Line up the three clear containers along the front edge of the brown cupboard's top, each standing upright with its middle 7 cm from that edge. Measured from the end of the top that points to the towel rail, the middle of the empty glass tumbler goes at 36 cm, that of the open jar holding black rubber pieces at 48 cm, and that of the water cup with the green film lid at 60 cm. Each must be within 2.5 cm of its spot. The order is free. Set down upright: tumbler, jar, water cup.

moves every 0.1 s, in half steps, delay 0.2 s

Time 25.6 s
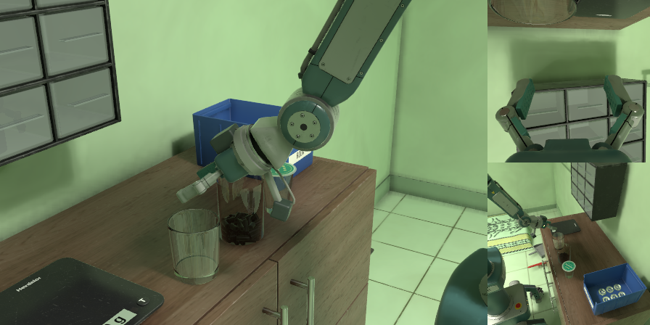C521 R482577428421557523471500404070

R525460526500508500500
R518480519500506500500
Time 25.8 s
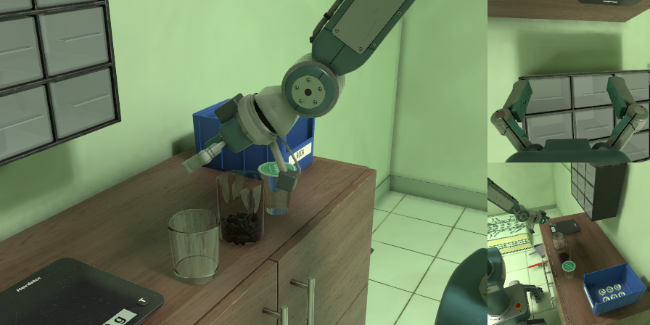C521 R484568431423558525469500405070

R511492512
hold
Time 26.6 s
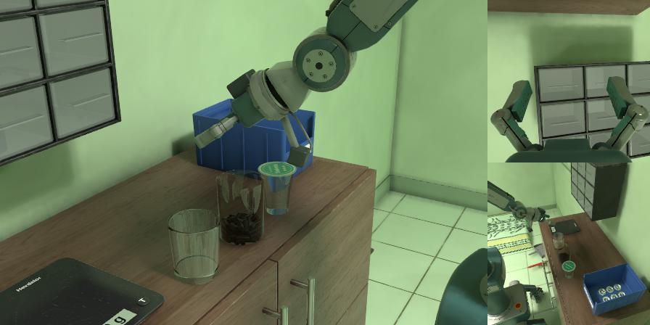C521 R488563435424559528465500406070

hold
hold
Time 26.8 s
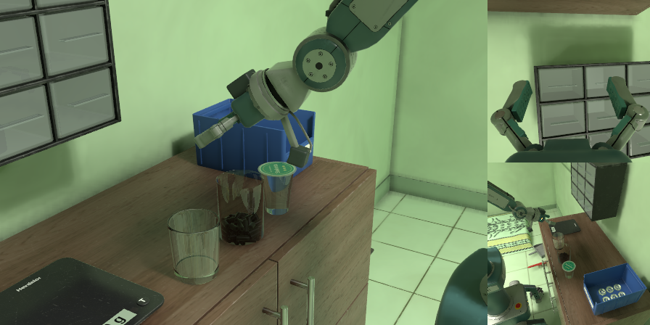C521 R488563435424559528465500406070

hold
hold
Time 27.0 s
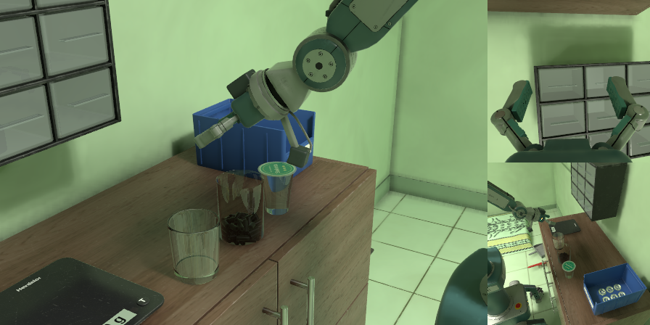C521 R488563435424559528465500406070

done
